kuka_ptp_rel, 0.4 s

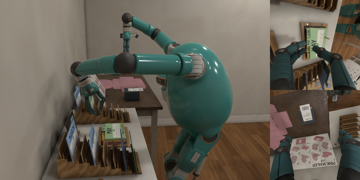R joints 107 95 -58 109 116 -110 -45, 386 -343 368, 1 0 -100, 0 100 0, 126, tips 0 -75 146, 12 74 147, -12 74 147. L joints 103 52 -89 72 -60 95 -134, 493 190 144, -42 -7 -91, -90 -12 43, 17, tips 0 2 142, 12 -32 146, -12 -32 147. Torso joints 451. Base. Camera 285 1313 576, 2 -96 -28, -100 -3 1

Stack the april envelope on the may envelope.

L: PTP_REL {A1 7.33, A2 0.04, A3 1.58, A4 9.86, A5 -7.89, A6 -7.18, A7 11.91}
L: GRIP(17.3)
